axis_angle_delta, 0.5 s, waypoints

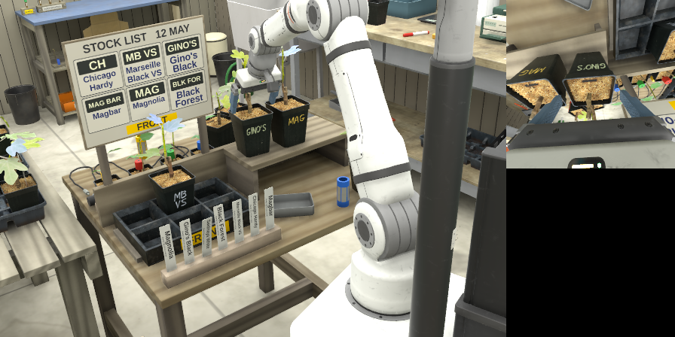R 633 -312 273, 41 -19 -89, 42 91 0, 110. Base. Camera -315 814 822, 58 -68 -45, -78 -62 -7

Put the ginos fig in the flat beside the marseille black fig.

position: 1.5 -0.7 -3.6
base: 0.0 0.0 0.0
